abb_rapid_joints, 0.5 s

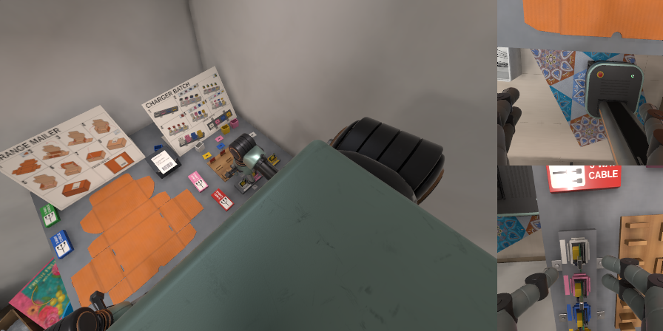R joints -9 9 111 8 -99 3, 372 -277 103, 4 -1 -100, 100 1 4, 47, tips 0 -33 145, 12 31 146, -12 32 147. L joints -30 15 133 13 -102 100, 250 269 141, 0 0 -100, 0 -100 0, 126, tips 0 75 145, 12 -74 147, -12 -74 147. Torso joints 869. Base. Camera 99 -46 816, 36 -35 -86, -69 -72 0
T_ROB_R: MoveAbsJ [-9.3,8.8,111.0,7.9,-99.3,2.8], vmax, fine, tool0;
T_ROB_R: g_MoveTo 47.1;
T_ROB_R: Set_thumb [0.0,-32.7,145.2];
T_ROB_R: Set_index [11.5,31.3,146.4];
T_ROB_R: Set_middle [-11.5,31.7,146.6];
T_ROB_L: MoveAbsJ [-30.3,14.6,133.5,12.9,-102.1,100.2], vmax, fine, tool0;
T_ROB_L: g_MoveTo 126.1;
T_ROB_L: Set_thumb [0.0,75.1,145.4];
T_ROB_L: Set_index [11.5,-74.1,146.5];
T_ROB_L: Set_middle [-11.5,-74.1,146.5];
Set_torso [869.3];
Set_base [0.0,0.0,0.0];

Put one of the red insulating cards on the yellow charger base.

T_ROB_R: MoveAbsJ [-7.5,9.9,111.6,10.2,-103.7,3.5], vmax, fine, tool0;
T_ROB_R: g_MoveTo 48.4;
T_ROB_R: Set_thumb [0.0,-33.1,145.1];
T_ROB_R: Set_index [11.5,31.9,146.3];
T_ROB_R: Set_middle [-11.5,32.2,146.0];
Set_base [-0.1,0.1,0.0];
